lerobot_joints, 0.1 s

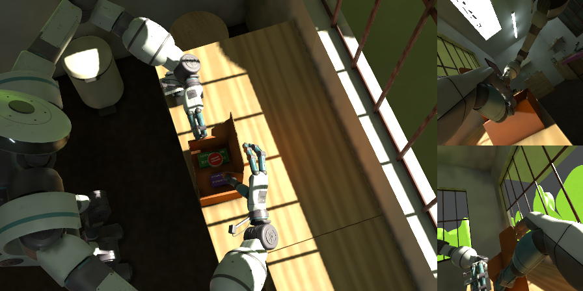R joints 101 57 -102 100 28 46 87, 652 -81 1003, -24 92 -30, 63 38 68, 112, tips 21 -10 153, 30 123 155, 6 123 154. L joints 84 62 -89 102 -6 49 61, 565 121 861, 0 -76 -66, 3 65 -76, 0, tips 20 -50 152, 30 -64 155, 6 -65 154. Torso joints 444. Base. Camera 461 -679 2644, 8 38 -92, 96 -28 -3
{"right_j1.pos": 100.9, "right_j2.pos": 57.4, "right_j3.pos": -102.3, "right_j4.pos": 99.7, "right_j5.pos": 28.2, "right_j6.pos": 46.0, "right_j7.pos": 86.8, "right_grip.pos": 94, "right_thumb_x.pos": 21.4, "right_thumb_y.pos": -9.7, "right_thumb_z.pos": 153.1, "right_index_x.pos": 30.0, "right_index_y.pos": 122.7, "right_index_z.pos": 154.7, "right_middle_x.pos": 5.8, "right_middle_y.pos": 122.9, "right_middle_z.pos": 154.4, "left_j1.pos": 83.6, "left_j2.pos": 62.5, "left_j3.pos": -88.8, "left_j4.pos": 102.5, "left_j5.pos": -5.8, "left_j6.pos": 48.8, "left_j7.pos": 60.7, "left_grip.pos": 0, "left_thumb_x.pos": 20.0, "left_thumb_y.pos": -49.5, "left_thumb_z.pos": 152.1, "left_index_x.pos": 30.5, "left_index_y.pos": -63.7, "left_index_z.pos": 154.6, "left_middle_x.pos": 5.8, "left_middle_y.pos": -64.7, "left_middle_z.pos": 153.7, "t1.pos": 444.3, "forward.pos": 0.0, "left.pos": 0.0, "turn_left.pos": 0.0}

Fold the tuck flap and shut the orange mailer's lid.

{"right_j1.pos": 99.6, "right_j2.pos": 56.6, "right_j3.pos": -100.5, "right_j4.pos": 99.7, "right_j5.pos": 28.2, "right_j6.pos": 45.5, "right_j7.pos": 82.6, "right_grip.pos": 91, "right_thumb_x.pos": 21.5, "right_thumb_y.pos": -7.9, "right_thumb_z.pos": 153.7, "right_index_x.pos": 30.1, "right_index_y.pos": 120.3, "right_index_z.pos": 155.2, "right_middle_x.pos": 5.8, "right_middle_y.pos": 120.8, "right_middle_z.pos": 154.4, "left_j1.pos": 83.7, "left_j2.pos": 62.0, "left_j3.pos": -89.2, "left_j4.pos": 102.0, "left_j5.pos": -6.2, "left_j6.pos": 48.5, "left_j7.pos": 61.1, "left_grip.pos": 0, "left_thumb_x.pos": 21.1, "left_thumb_y.pos": -51.2, "left_thumb_z.pos": 151.8, "left_index_x.pos": 30.3, "left_index_y.pos": -62.2, "left_index_z.pos": 154.0, "left_middle_x.pos": 6.2, "left_middle_y.pos": -62.7, "left_middle_z.pos": 153.6, "t1.pos": 443.9, "forward.pos": -0.1, "left.pos": 0.0, "turn_left.pos": 0.0}
